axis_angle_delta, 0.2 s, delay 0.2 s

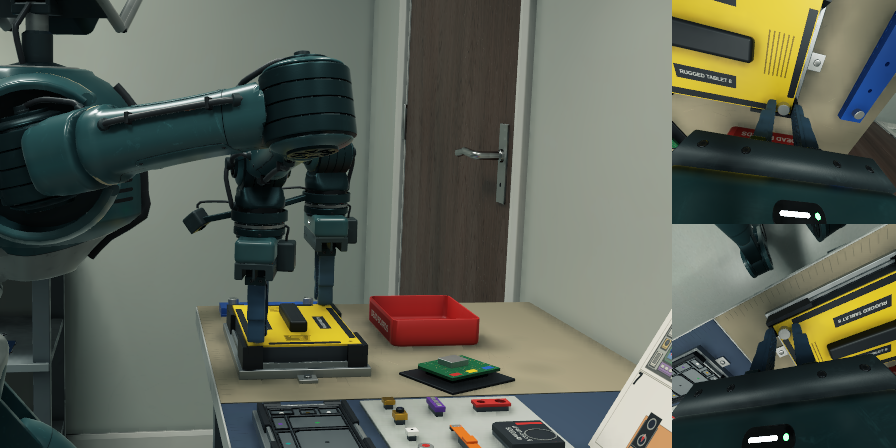R 301 -95 59, 0 0 -100, 22 98 0, 23. L 420 107 59, 0 1 -100, 1 100 1, 23. Base. Camera 160 -1318 371, 19 97 -14, 98 -19 3

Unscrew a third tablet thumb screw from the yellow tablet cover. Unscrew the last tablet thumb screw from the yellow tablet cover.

right position: 0.0 0.0 0.0; rotation: 0.00 0.00 -1.00 53.7; gripper: 0.8
left position: 0.0 0.0 0.0; rotation: 0.00 0.01 -1.00 53.7; gripper: 0.8
base: 0.0 0.0 0.0
